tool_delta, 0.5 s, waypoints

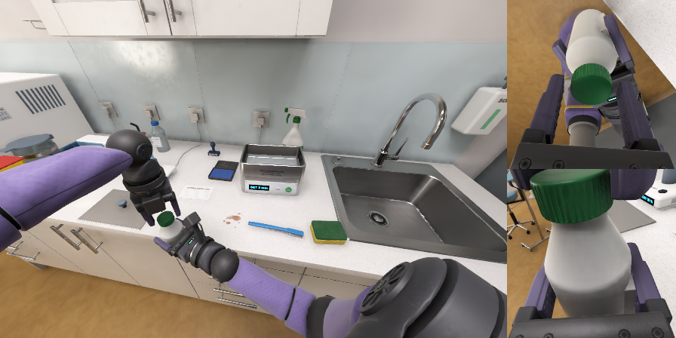R -219 398 255, -89 0 47, 47 0 89, 53. L -207 323 248, 0 100 0, 88 0 48, 46. Camera 500, 0 60 80, 100 0 0

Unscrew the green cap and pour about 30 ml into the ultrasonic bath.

R500500500499500500493 L500500511
